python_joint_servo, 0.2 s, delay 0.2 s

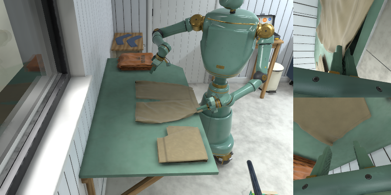R joints 45 66 -50 112 101 -135 -4, 400 -445 204, 1 -42 -91, 100 1 1, 45. L joints 27 12 -54 64 -80 23 -2, 484 -47 25, 44 -82 -36, -17 32 -93, 3. Torso joints 415. Base. Camera 1884 235 1039, -75 -37 -55, -44 90 0
right.servo_j([0.786, 1.147, -0.868, 1.949, 1.765, -2.352, -0.075])
right.gripper.move(0.045)
left.servo_j([0.473, 0.217, -0.936, 1.125, -1.392, 0.405, -0.033])
left.gripper.move(0.003)
torso.move(0.415)
base.move(0.000, 0.000, 0.000)

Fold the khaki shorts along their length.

right.servo_j([0.786, 1.148, -0.868, 1.949, 1.766, -2.352, -0.076])
left.servo_j([0.514, 0.162, -0.946, 1.043, -1.375, 0.496, -0.128])
left.gripper.move(0.000)
base.move(-0.002, -0.016, 0.075)
